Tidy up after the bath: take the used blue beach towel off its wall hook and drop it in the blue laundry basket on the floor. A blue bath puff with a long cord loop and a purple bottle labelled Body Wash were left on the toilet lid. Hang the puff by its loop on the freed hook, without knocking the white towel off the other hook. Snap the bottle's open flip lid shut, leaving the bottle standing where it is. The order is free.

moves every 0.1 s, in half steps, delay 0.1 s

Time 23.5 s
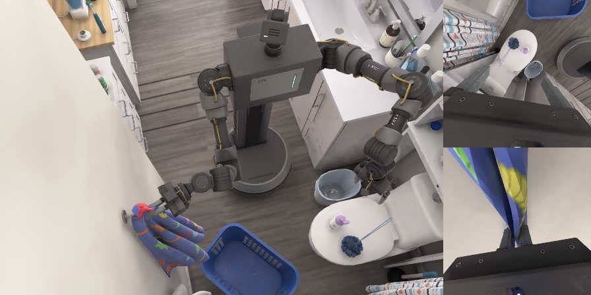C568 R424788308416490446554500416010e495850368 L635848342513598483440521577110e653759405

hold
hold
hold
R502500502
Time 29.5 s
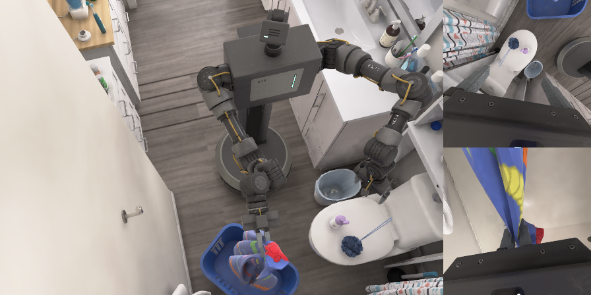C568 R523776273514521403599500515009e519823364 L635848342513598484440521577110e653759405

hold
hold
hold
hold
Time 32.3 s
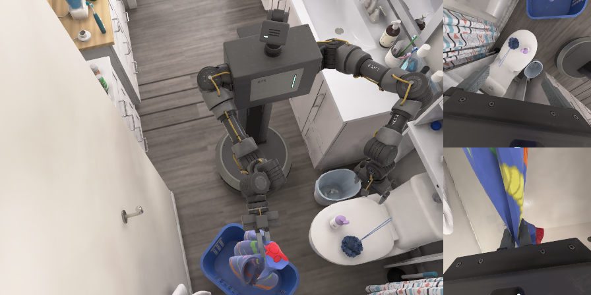C568 R523776273514521403599500515009e519823364 L635848342513598484440521577110e653759405

hold
hold
hold
hold
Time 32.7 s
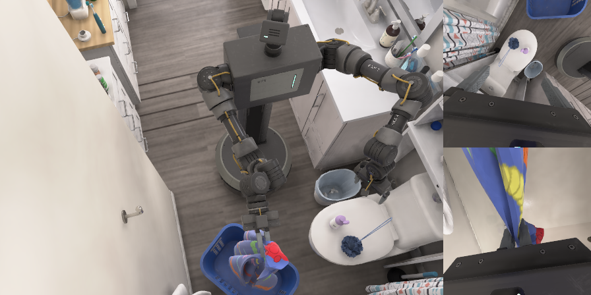C568 R523776273514521403599500515009e519823364 L635848342513598484440521577110e653759405

hold
hold
hold
hold
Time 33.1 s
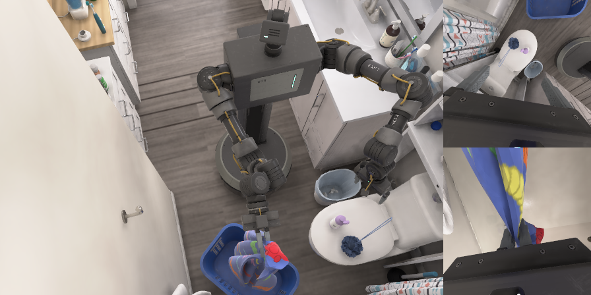C568 R523776273514521403599500515009e519823364 L635848342513598484440521577110e653759405

R501500504 L498502502
R501506504e500510500 L498508502e500510500
R500514502e500518500 L500516502e500518500
R500522502e500526500 L500524502e498526500
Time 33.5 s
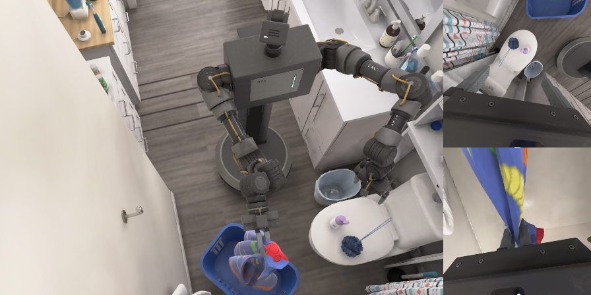C568 R523778274514521403599500515009e519824364 L635849342513598483440521577110e653760405

R500528502e500532500 L500532500e498534500
R500536502e500540500 L500540502e500542500
R500544502e502546502 L500546502e500546500
R500552502e503554503 L500552502e502550498
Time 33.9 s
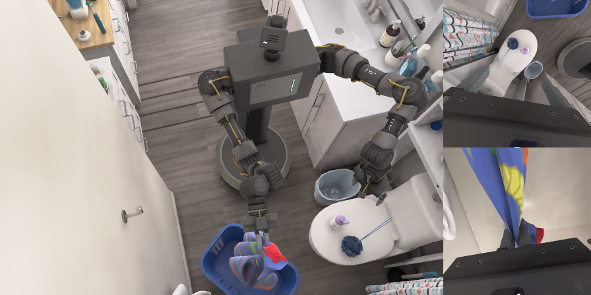C568 R523785273514521403599500515009e519830364 L635857342513598484440521577110e653766405

R501548504e501552504 L498550502e500548498
R498544502e500548502 L500546502e500546498
R498540502e500544500 L500542502e500544500
R499540504e500544500 L500542502e500544500
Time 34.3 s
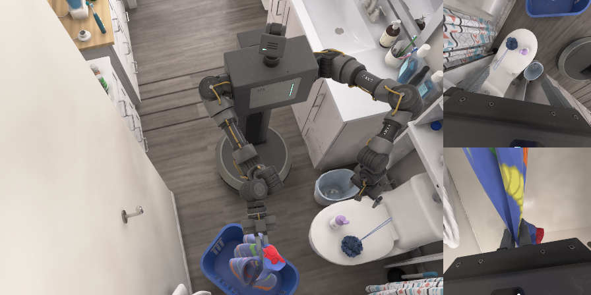C568 R523796273514521403599500515009e520841364 L635867342513598484440521577110e653776404

R501538504e500544500 L498542502e500544500
R500538502e500540500 L500540502e500542500
R500536502e500540500 L500540502e500542500
R500536502e500540500 L500538502e498540500
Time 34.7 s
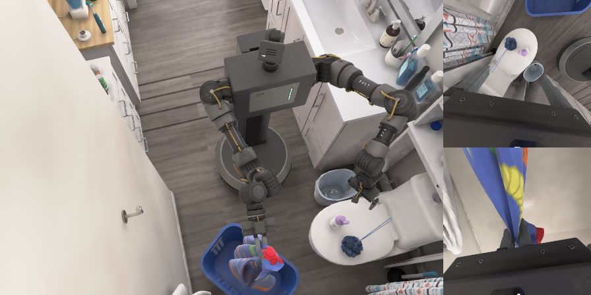C568 R523804273514521403599500515009e520850365 L635876342513598484440521577110e653785404

R501540504e500544500 L498542502e498544500
R499544504e500546500 L498544502e500546498
R498538502e500542500 L500540500e500542500
R500534502e500538500 L500538500e500540500
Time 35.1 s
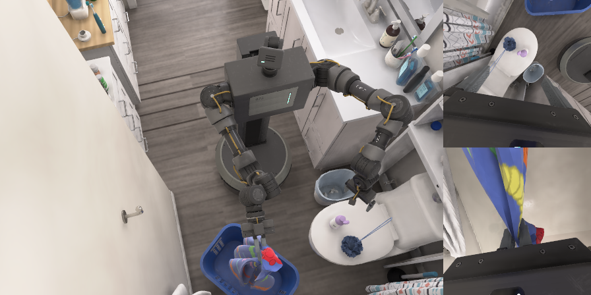C568 R523813274514521403599500515009e520858365 L635885342513598484440521577110e653794404

R500536502e500540500 L500538502e500540500
R501534504e500538498 L498538502e498540500
R500538502e500542498 L500540502e498542500
R500542502e500546500 L500544502e500546500
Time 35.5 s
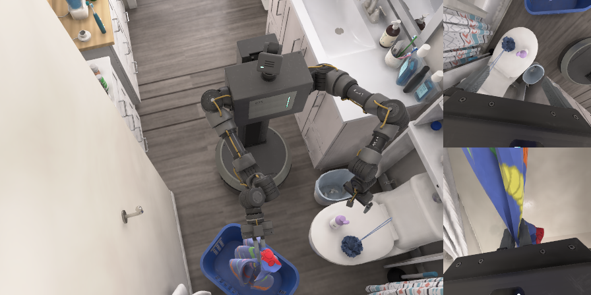C568 R523821274514521403599500515009e520866364 L635893342513598484440521577110e653802404

R498542502e500546500 L500544502e500546500
R500542502e500546500 L500546502e500546500
R501542504e500546500 L500546502e500546500
R501540504e500544500 L498542502e500544500
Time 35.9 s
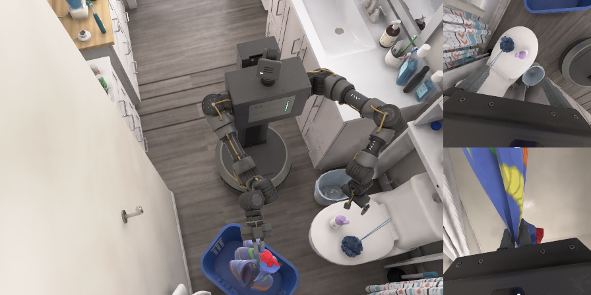C568 R523831273514521403599500515009e520876364 L635902342513598484440521577110e653811404

R500538502e500542500 L498540500e500542500
R500536502e500540500 L500538502e498540500
R498538502e500540500 L500540502e498542500
R498538502e500542500 L500542502e500544500
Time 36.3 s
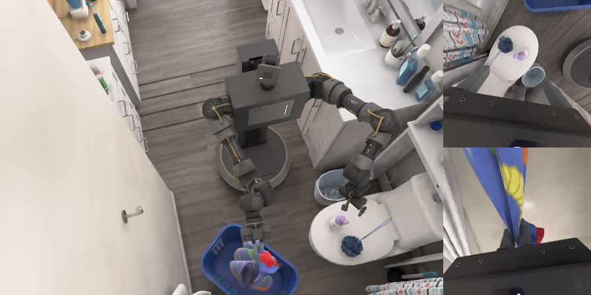C568 R523839273514521403599500515009e520885364 L635911342513598484440521577110e653820404

R500542502e500546500 L498544502e500546498
R500540502e500544500 L500542502e500544500
R500540502e500544500 L500542500e498542500
R501540504e500544500 L500542500e500544500
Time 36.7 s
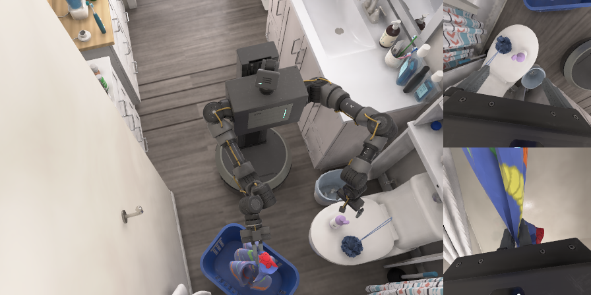C568 R523848273514521403599500515009e520893364 L635920342513598484440521577110e653829404

R501538504e500542500 L500540502e500544500
R500534502e500538498 L500538502e500540500
R500530502e499534496 L500532502e498536502
R498524502e499528496 L498526502e497532503
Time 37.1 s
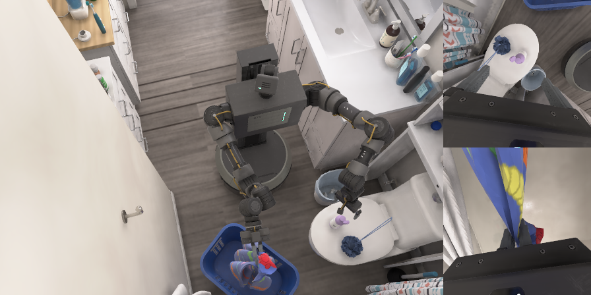C568 R523856273514521403599500515009e520902364 L635928342513598484440521577110e653838404

R498514502e500520498 L498516502e498522502
R500504502e500510498 L500508502
R501500504
hold
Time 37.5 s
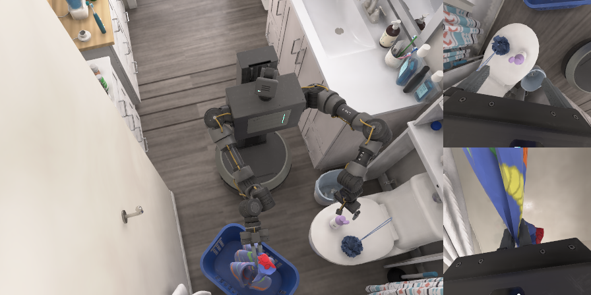C568 R523859273514521403599500515009e519906364 L635931342513598484440521577110e653842405

hold
hold
hold
hold
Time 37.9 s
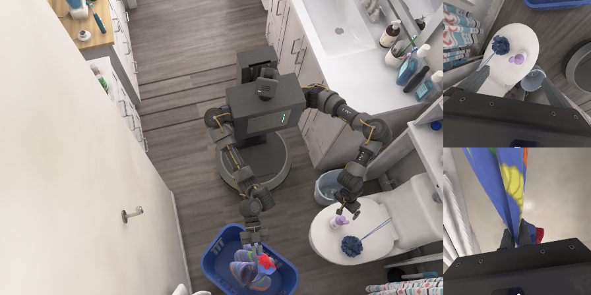C568 R523859274514521403599500514009e519906364 L635931342513598484440521577110e653842405

hold
hold
hold
hold
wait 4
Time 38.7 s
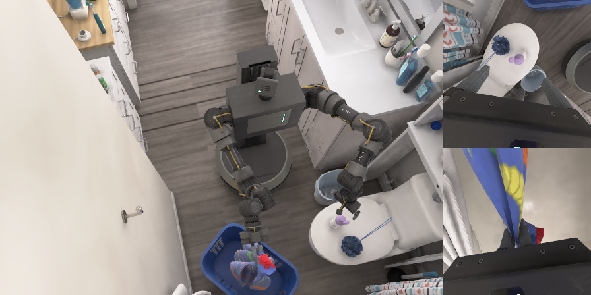C568 R523859274514521403599500515009e519906364 L635931342513598484440521577110e653842405

hold
R500520502502498500500e492522502
R501548504504498501500e480544504
R499584504509498502500
R499604504513498501500
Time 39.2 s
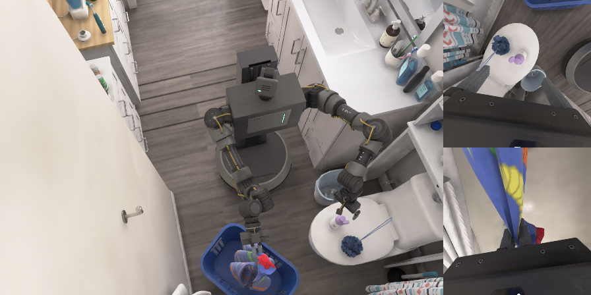C568 R523866274514523404599501515009e517910364 L635931342513598484440521577110e653842405

R501618506515496501500
R503618505513496503500e489580535
R501618506513498503500e488578538
R499618506513498503500e486572540 L498498500
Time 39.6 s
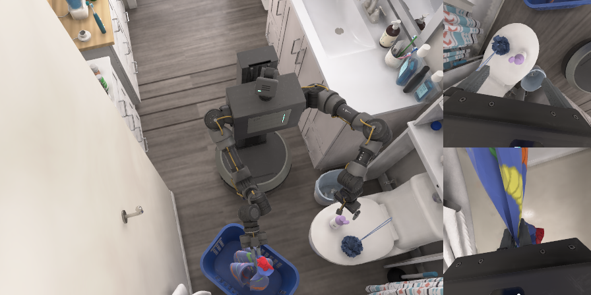C568 R524890274515532407599501516009e516925370 L635931342513598484440521577110e653842405

R502618508515496503500e491568543
R502616508515496503500e487564544
R501618506515496501500e490560545
R499618506513498503500e487556544
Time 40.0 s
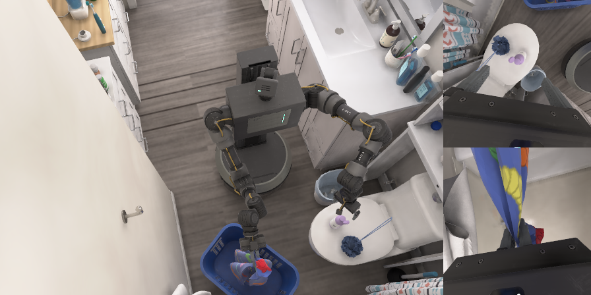C568 R524915275516542411598501518009e514939379 L635931342513598484440521577110e653842405

R499618506513498503500e489550543
R502616508513498503500e493542541
R502618508515496501500e486538538
R502618508515496501500e487534534 L500502500
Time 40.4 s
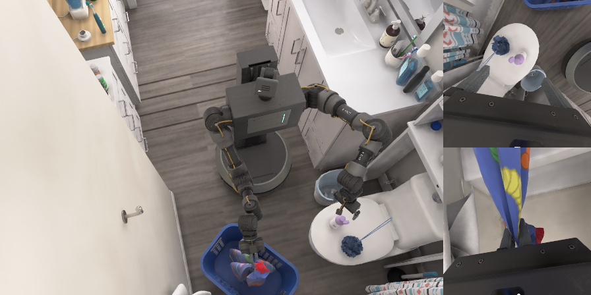C568 R524940276516550415598501519009e512949387 L635931342513598484440521577110e653842405

R499618506515496503500e494526530 L502512498
R501618506513498503500e498520527 L503528495
R501618506513498503500e482520520 L504546491
R500620508515498503500e478520513 L505560487e507554478
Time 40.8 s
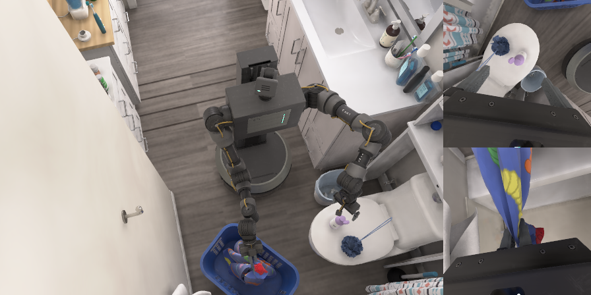C568 R524964277516558420598501520009e510955394 L636935341513598484440521577110e653844404

R500618508515496503500 L505568485e507562478
R499618506515496501500 L505570487500498500500
R501616506515496501500 L505568487
R500616508513498503500 L505566487
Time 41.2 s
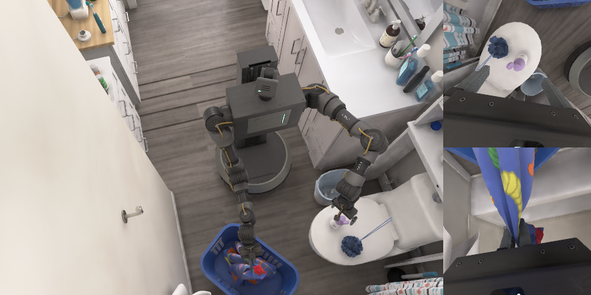C568 R524989278516566427598500522009e507958396 L637949338513598484439521577110e653855399

R500616508513498503500 L505566487
R500612508513498503500 L505564487
R499586504513498501500 L504550489
R499560504508498500540 L503534493
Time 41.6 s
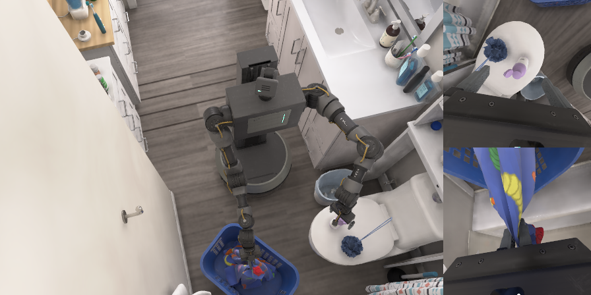C568 R524999279515572433597501522009e504956392 L638962335513598484439520577110e652864396

R501528504504500499540 L502516498
R500508502502500500540
R500500500500500500540
R498500500500500500540
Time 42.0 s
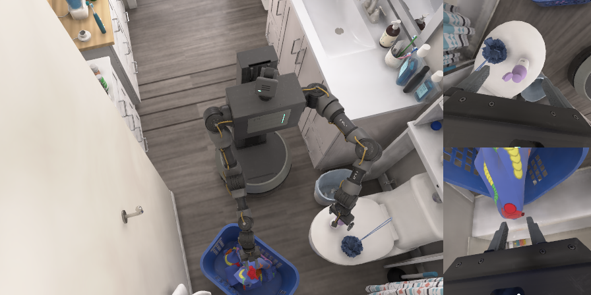C568 R525999280515574434597500523047e503954389 L638966334513598484439521577110e651868395

R498500502500500500540
R500498500500500500540
R500500502500500500536
R500500500
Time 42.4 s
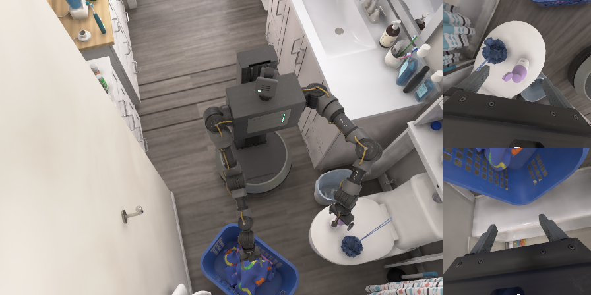C568 R524999280515574434597500523095e503954389 L638965334513598484439521577110e651868395

hold
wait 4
R500500498
R500502498
hold
